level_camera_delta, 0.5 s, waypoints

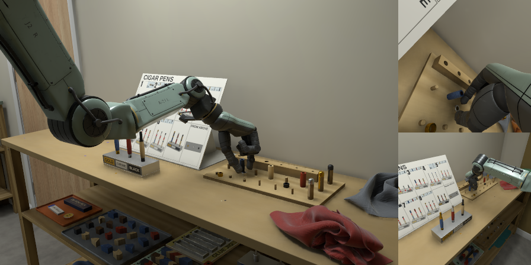R 112 374 1026, 20 94 -28, 87 -4 49, 7, tips 20 37 148, 21 75 150, 8 52 88, -13 48 78. Camera 414, -1 26 97, 100 4 0

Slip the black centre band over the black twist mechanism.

R500464500500500500501t500499501i500500500m499500501r500500501
